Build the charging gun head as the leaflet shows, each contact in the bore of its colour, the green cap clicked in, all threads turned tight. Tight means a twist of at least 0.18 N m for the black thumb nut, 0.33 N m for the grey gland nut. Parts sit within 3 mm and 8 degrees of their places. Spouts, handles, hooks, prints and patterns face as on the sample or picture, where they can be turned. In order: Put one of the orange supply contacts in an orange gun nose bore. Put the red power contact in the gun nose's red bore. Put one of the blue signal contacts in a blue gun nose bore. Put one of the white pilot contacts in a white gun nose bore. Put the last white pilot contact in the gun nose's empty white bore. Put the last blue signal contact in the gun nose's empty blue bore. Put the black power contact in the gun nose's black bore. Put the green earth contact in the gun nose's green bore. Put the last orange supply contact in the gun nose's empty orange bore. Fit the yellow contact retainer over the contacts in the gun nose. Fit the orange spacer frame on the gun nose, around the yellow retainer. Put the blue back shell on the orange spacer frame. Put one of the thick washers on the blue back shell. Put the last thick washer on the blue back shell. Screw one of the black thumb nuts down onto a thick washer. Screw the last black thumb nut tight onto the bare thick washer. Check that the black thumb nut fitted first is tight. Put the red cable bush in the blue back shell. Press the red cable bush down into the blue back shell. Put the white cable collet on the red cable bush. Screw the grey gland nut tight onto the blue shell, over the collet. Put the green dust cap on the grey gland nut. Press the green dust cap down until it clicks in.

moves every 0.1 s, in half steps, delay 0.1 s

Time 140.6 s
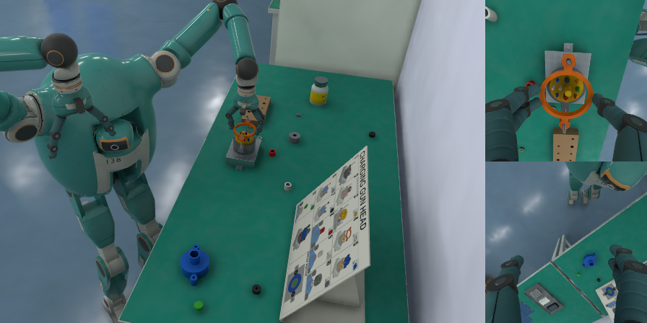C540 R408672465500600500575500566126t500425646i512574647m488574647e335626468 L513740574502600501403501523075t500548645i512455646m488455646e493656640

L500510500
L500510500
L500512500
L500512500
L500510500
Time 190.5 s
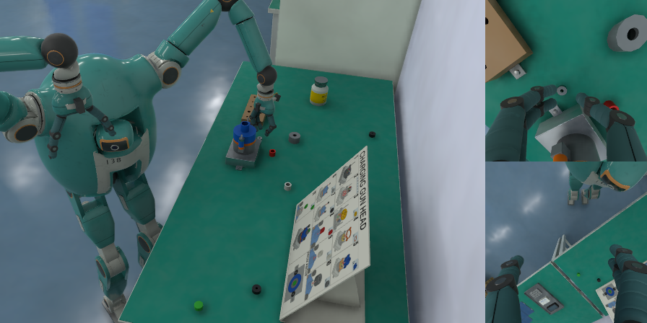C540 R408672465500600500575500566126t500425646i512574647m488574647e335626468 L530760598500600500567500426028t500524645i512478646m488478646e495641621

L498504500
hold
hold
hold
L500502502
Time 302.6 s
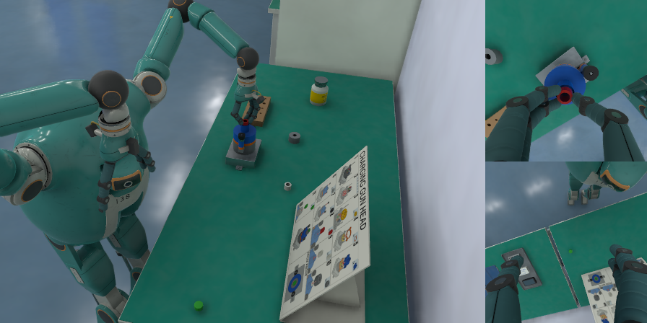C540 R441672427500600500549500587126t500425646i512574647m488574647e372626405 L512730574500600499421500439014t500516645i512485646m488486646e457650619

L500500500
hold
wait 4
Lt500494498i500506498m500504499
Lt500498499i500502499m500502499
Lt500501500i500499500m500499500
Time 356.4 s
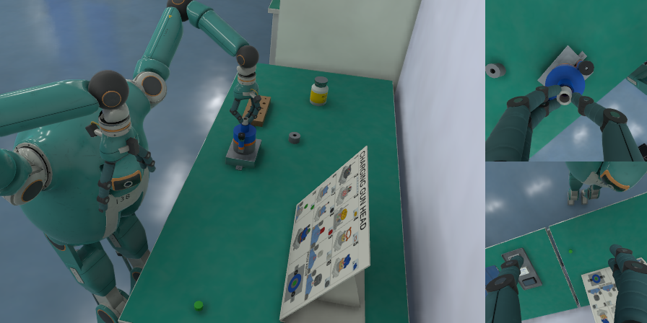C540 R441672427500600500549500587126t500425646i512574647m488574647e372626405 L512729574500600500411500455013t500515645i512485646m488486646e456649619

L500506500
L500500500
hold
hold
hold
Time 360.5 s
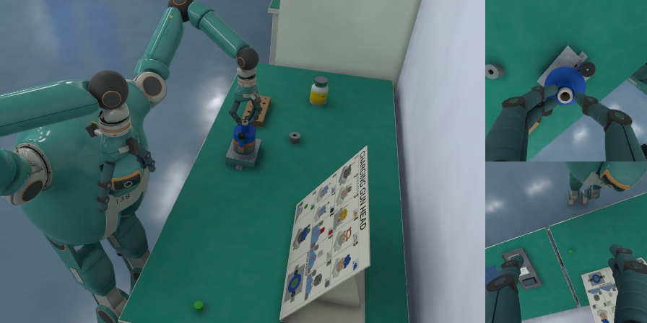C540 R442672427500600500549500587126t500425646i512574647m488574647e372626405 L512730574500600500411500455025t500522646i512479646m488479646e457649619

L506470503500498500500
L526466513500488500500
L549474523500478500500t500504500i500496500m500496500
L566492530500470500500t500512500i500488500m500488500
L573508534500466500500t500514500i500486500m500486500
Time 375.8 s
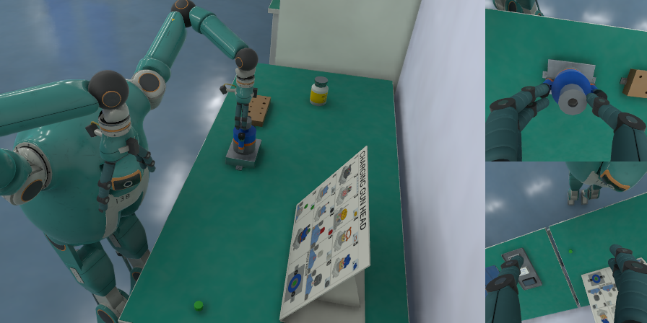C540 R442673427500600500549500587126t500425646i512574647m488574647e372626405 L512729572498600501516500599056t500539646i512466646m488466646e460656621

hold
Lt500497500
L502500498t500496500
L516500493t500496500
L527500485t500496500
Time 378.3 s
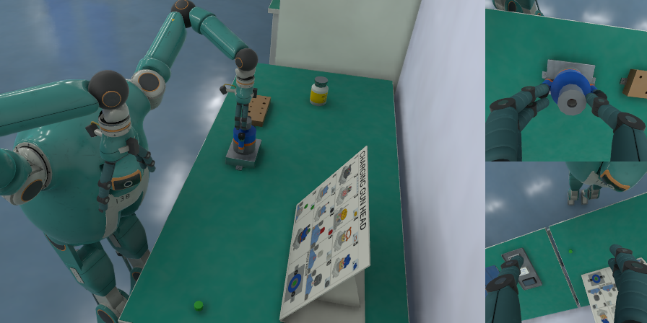C540 R442673427500600500549500587126t500425646i512574647m488574647e372626405 L512730573499600501515500599055t500539646i512466646m488466646e460656622

L502500509500450500500t500497500
L499500504500420500500
L500502502502406500500
L500502500502404500500
L500502502502404500500e500500500
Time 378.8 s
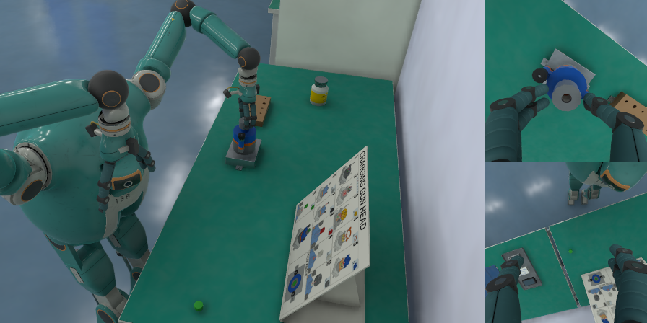C540 R441672427500600500549500587126t500425646i512574647m488574647e372626405 L512730574499600500456499590053t500536646i512466646m488466646e459654621

L500502502502404500500
L500502500502404500500
L500502500502404500500
L500502500502404498500
L500502500502402498500
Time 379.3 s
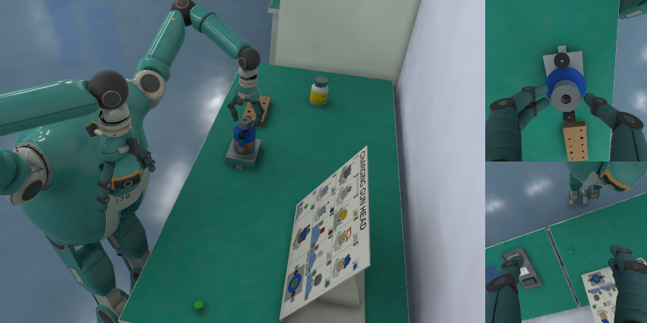C540 R442673427500600500549500587126t500425646i512574647m488574647e372626405 L512731574499600501401499513052t500536646i512466646m488466646e459653621

L500500500502404500500
L500500500500406500500t500495500i500504500m500504500
L500502500500428500500i500505500m500505500
L500502500500452500500t500494499
L500500500500476500500t500494499i500505500m500505500e502506502
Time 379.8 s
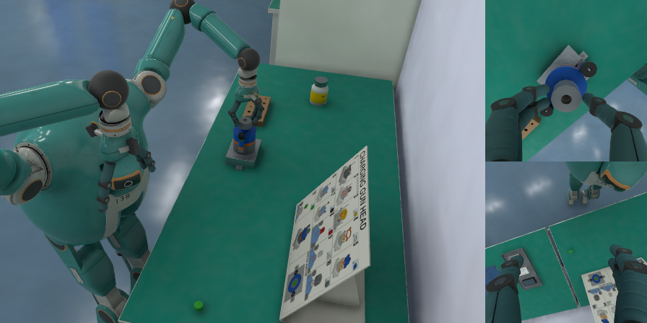C540 R442672427500600500549500587126t500425646i512574647m488574647e372626405 L512731574499600500415499447046t500532646i512469646m488469646e458651620

L500500500500490500500t500494500i500505500m500505500
Lt500501500i500505500m500505500
Lt500501500i500505500m500500501
Lt500498500i500501500m500501500
Lt500485496i500507498m500508498
Lt500475492i500515496m500517495
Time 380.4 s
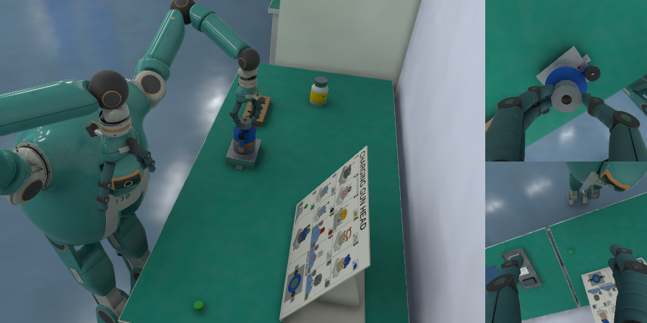C540 R442673427500600500549500587126t500425646i512574647m488574647e372626405 L512731574499600500420499441037t500528645i512474646m488474647e458652620

Li500515495
L500500500500502500500i500516495m500517495
L502500500500514500500m500517495
L502500500500532500500t500478492i500517495m500518495
L500500500500564500500t500477492
L500500500498594500500t500474490i500519494m500520494
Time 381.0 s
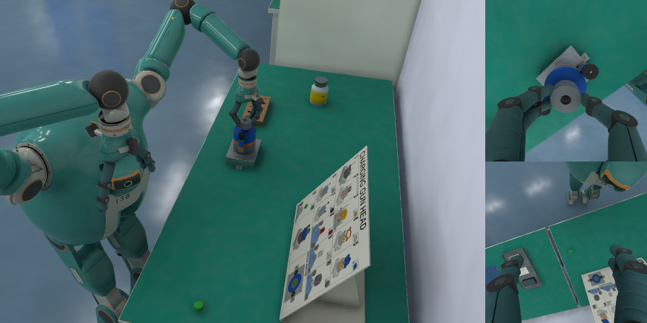C540 R441672427500600500549500587126t500425646i512574647m488574647e372626405 L512731574499600501410499456035t500527645i512475646m488474647e459652620

L502500500498608500500t500472489i500521493m500521493
L502498500498610500500t500471488i500522493m500523492
L500498500498612500500t500470487i500522492
L500500500498610502500
L500498500498612502500e503512505
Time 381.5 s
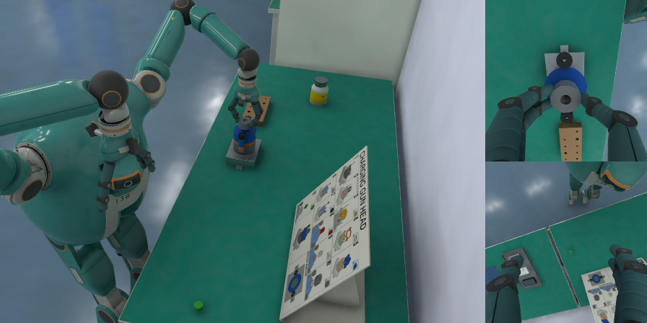C540 R442672427500600500549500587126t500425646i512574647m488574647e372626405 L512731574499600500414499551035t500527645i512475646m488475646e458653621

L500498500498612500500
L500498500498612500500
L500498500500610500500
L500498500500610500500
L500498500498610500500
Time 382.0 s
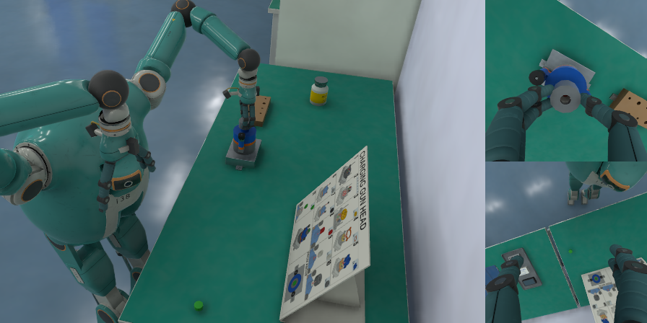C540 R442672427500600500549500587126t500425646i512574647m488574647e372626405 L512731574499600501500499600035t500527645i512475646m488474646e459655622

L500498500498612500500
L500498500498610500500e504512503
L500498500498612502500
L500498500498612502500
L498498500498612500500
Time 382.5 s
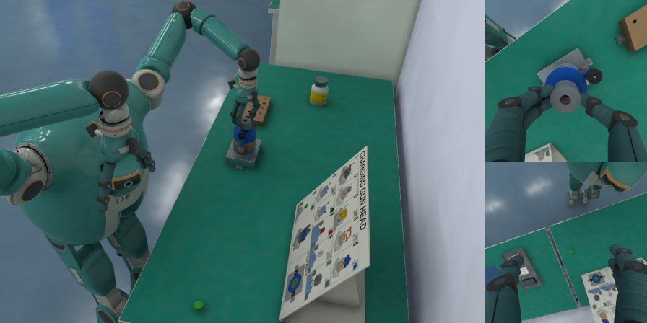C540 R442673427500600500549500587126t500425646i512574647m488574647e372626405 L513731574499600500586501551035t500526645i512475646m488474647e459657623

L498498500498610500500t500478492i500518494m500518494
L498498500498610500500t500492498i500506499m500506499
L500498500500602500500t500501500i500499500m500499500
L500498502500560500500t500502500i500498500m500498500
L500500502500506502500t500503500i500497500m500497500
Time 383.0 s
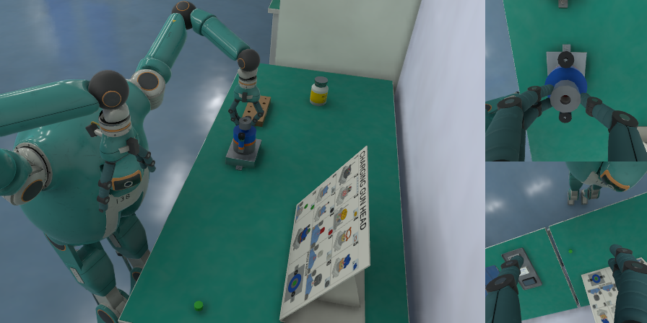C540 R441672427500600500549500587126t500425646i512574647m488574647e372626405 L513731574500600501591501460038t500528645i512473647m488473647e459657623

L498500500500452500500t500503500i500496500m500496500
L498500498502412500500t500506500i500494500m500494500e502502500
L500500500502394500500i500494500
L502500500502392500500i500496500
L500500502502390500500t500501500
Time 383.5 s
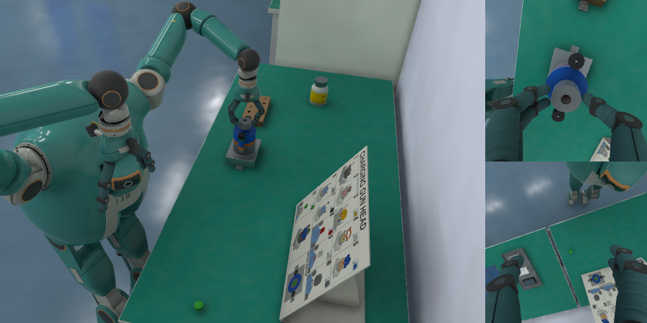C540 R441673427500600500549500587126t500425646i512574647m488574647e372626405 L512731574499600501598501521050t500535645i512467647m488467647e459657623

L500500500502392500500
L500500500502392500500
L500500500502392498500
L500500500502390498500e498500502
L500500500502392500500
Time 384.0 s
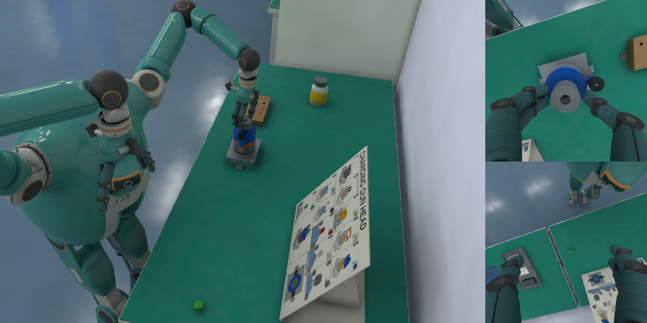C540 R442673427500600500549500587126t500425646i512574647m488574647e372626405 L512731574499600501534499594052t500535645i512466647m488466647e459656622

L500500500500392500500
L500500500500392500500
L500500500502392500500
L500500500502392500500
L500500500502390500500
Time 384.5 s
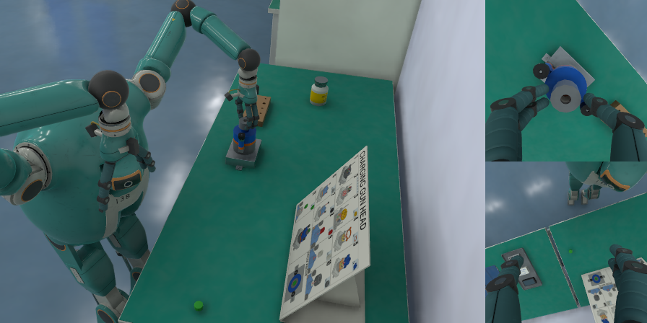C540 R441673427500600500549500587126t500425646i512574647m488574647e372626405 L512731574499600501439499579052t500535645i512466647m488466647e459654621

L498500500502392500500e498498500
L500500500502392500500
L500500500502392500500
L500500500502390498500
L500500500502396498500t500496501i500504500m500505500
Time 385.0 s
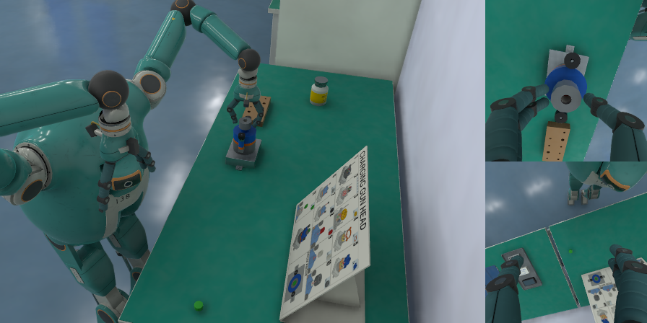C540 R442672427500600500549500587126t500425646i512574647m488574647e372626405 L512731574499600500400499490052t500535645i512466647m488466647e458653620

L500500500500420500500i500505500
L500500500500450500500t500495500i500505500m500505500
L500500500500474500500t500495500i500505500m500506500
Lt500494500i500505500m500506500
L500500500500498500500t500499500i500505500m500506500
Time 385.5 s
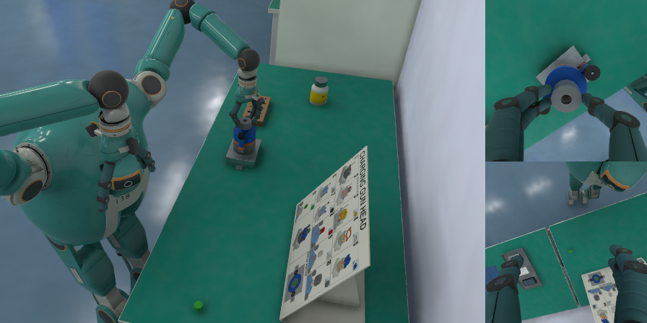C540 R441672427500600500549500587126t500425646i512574647m488574647e372626405 L512731574499600500419499441040t500530646i512472647m488473647e458651620

Li500505500m500501500
Lt500493498i500504499m500505498
Lt500480494i500512497m500514496
L500500500500502500500t500469488i500520493m500522492
L500500500500514500500t500468487i500522492m500523492
L500498500500530500500i500523492m500524492
L500498500500564500500e503512507
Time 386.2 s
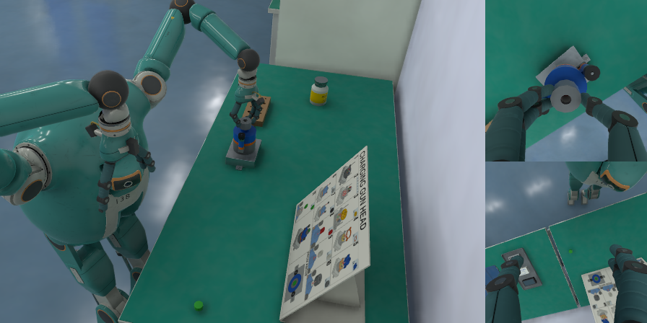C540 R441673427500600500549500587126t500425646i512574647m488574647e372626405 L512731574499600500415500447036t500528645i512475646m488475646e458651620

L500498500498594500500
L500498498498610502500
L500498498498608502500
L500498498498584500500
L498500498500466500500
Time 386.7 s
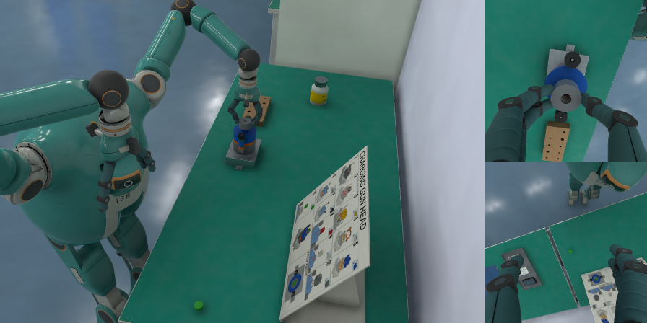C540 R442672427500600500549500587126t500425646i512574647m488574647e372626405 L513731575499600501403499526034t500527645i512474647m488477646e458653621

L497500495502438500500i500525491m500519493
hold
hold
hold
L500500498500500500500
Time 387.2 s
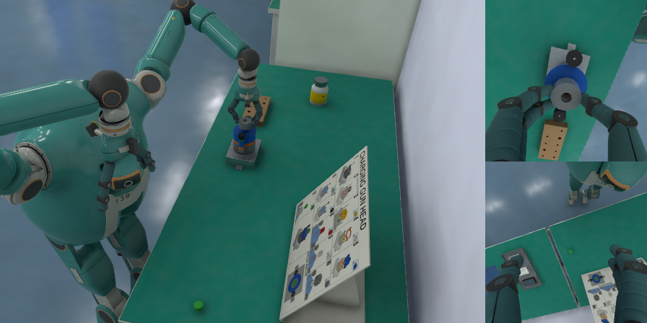C540 R442672427500600500549500587126t500425646i512574647m488574647e372626405 L512731575499600501400499506034t500527645i512474647m488477646e458653621

hold
hold
hold
L500500500500500500500
hold
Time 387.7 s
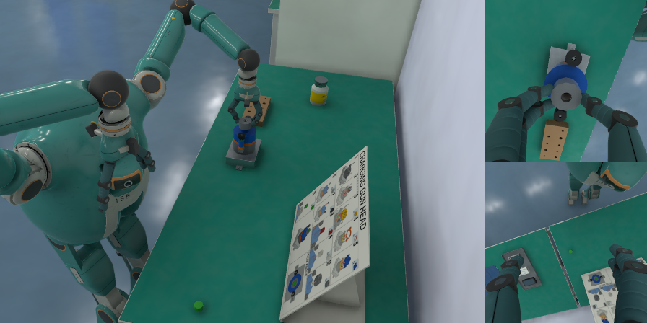C540 R441672427500600500549500587126t500425646i512574647m488574647e372626405 L512731575499600501400499509034t500527645i512474647m488477646e458653621

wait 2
Lt500477492i500519494m500516495
Lt500492498i500507499m500505499
Lt500501500i500499500m500499500
Lt500502500i500498500m500498500
Lt500503500i500497500m500497500
Lt500504500i500496500m500496500
Lt500506500i500495500m500492500
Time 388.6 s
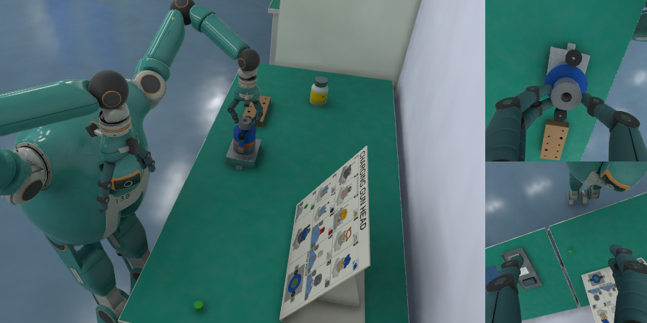C540 R442673427500600500549500587126t500425646i512574647m488574647e372626405 L512731575499600501400499508043t500532645i512470647m488473647e458653621

Lt500504500
Lt500501500i500498500
Lm500498500
hold
hold
L499498494498496500500t500495500i500505500m500505500
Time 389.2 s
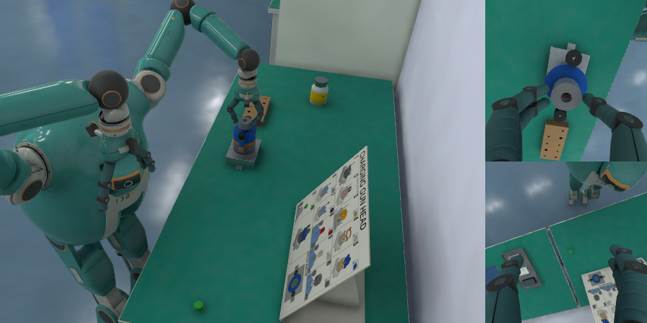C540 R442672427500600500549500587126t500425646i512574647m488574647e372626405 L512731575499600501400499508049t500534645i512467647m488467647e458653621

L498496489496494499500
L498498491t500495500i500505500m500505500
L499500496498498500500t500495500i500506500m500506500
Lt500498500i500506500m500506500
Lt500501500i500502500m500501500
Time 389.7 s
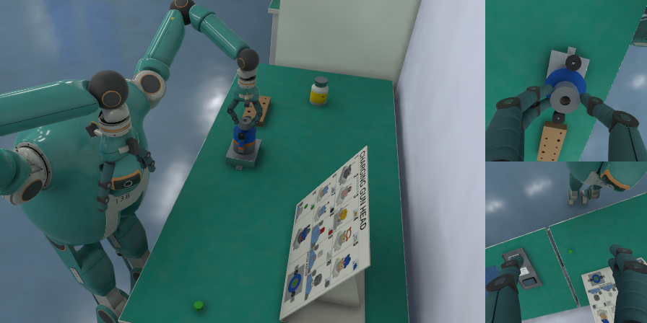C540 R442672427500600500549500587126t500425646i512574647m488574647e372626405 L512731574500600499400500504039t500529646i512473647m488472647e458653621

L500500500t500489497i500508498m500508498
Lt500477492i500516495m500517495
L500500500500502500500t500468487i500523492m500524492
L500500500500508500500t500470488i500522492
L500500500500516500500t500470487i500523491m500525491
L500498500500522500500i500523492
L502498500500522500500
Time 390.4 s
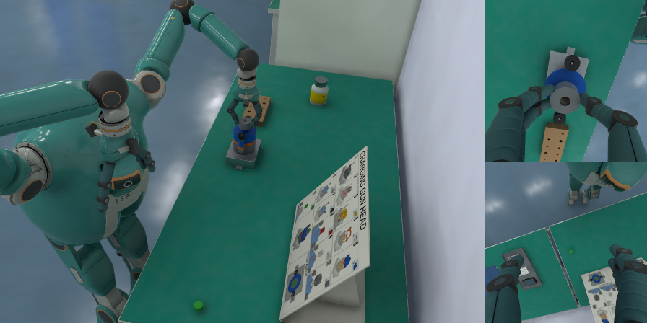C540 R441672427500600500549500587126t500425646i512574647m488574647e372626405 L512731574500600499401500512035t500527645i512475646m488474647e458653621

L502500500500518500500
L500500500500498500500
hold
hold
hold
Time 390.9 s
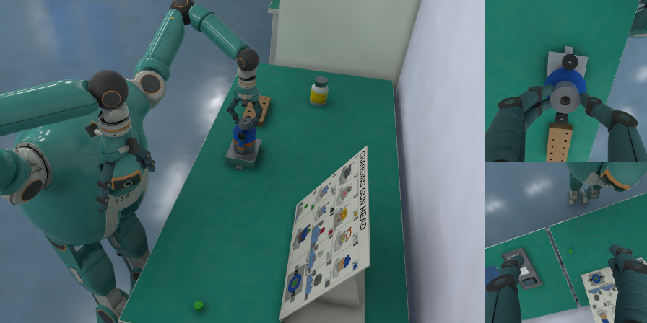C540 R441672427500600500549500587126t500425646i512574647m488574647e372626405 L512731574500600499401500515035t500527645i512475646m488474646e458653621

hold
Lt500475490i500520493m500521493
Lt500489497i500508498m500509498
Lt500501500i500499500m500499500
Lt500502500i500498500m500498500
Lt500503500i500497500m500497500
Lt500503500i500496500m500496500
Lt500505500i500494500m500495500
Lt500503500
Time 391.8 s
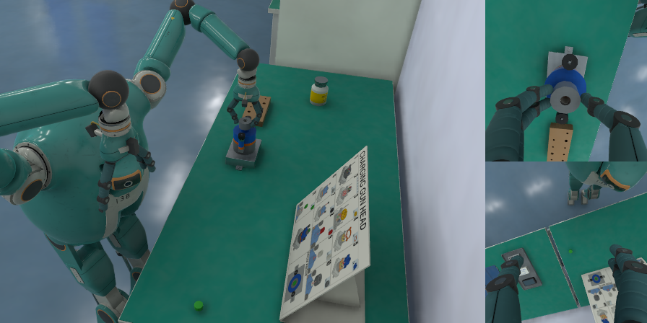C540 R442673427500600500549500587126t500425646i512574647m488574647e372626405 L512731574499600499401500516043t500531645i512471647m488470647e458653621

Li500497500m500498500
hold
hold
hold
L500482500
L499462496
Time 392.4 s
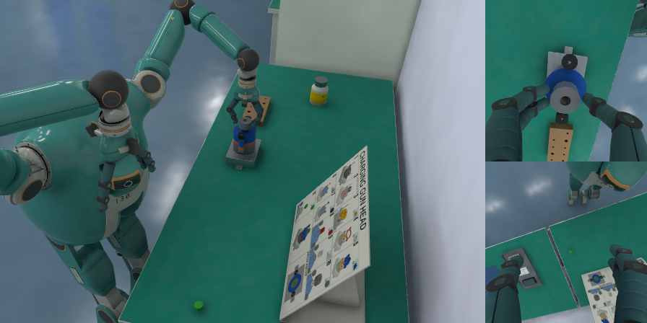C540 R442673427500600500549500587126t500425646i512574647m488574647e372626405 L512729574499600499401500516049t500533645i512467647m488467647e458653621

L494446477
L490442453t500496500i500504500m500504500
L483468424i500505500m500505500
L479502403t500496500i500505500m500505500
L477518392t500496500i500505500m500505500
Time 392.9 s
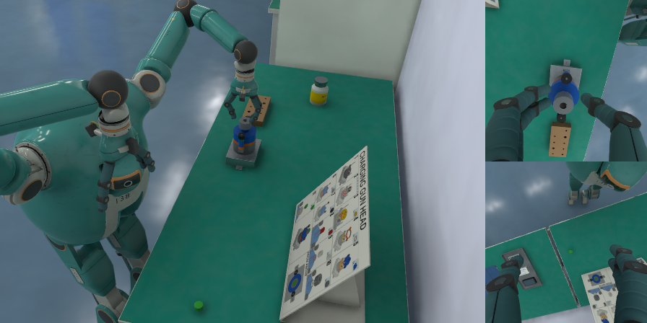C540 R441673427500600500549500587126t500425646i512574647m488574647e372626405 L508721555500600500401500516041t500530645i512472647m488472647e466656619

L477520390500498500500t500496500i500505500m500505500
L477520392t500496500i500505500m500505500
L477520392500498500500t500498500i500502500m500502500e610570431
L477520390t500490498i500508498m500508498
L477520390500498500500t500498499i500502499m500503499
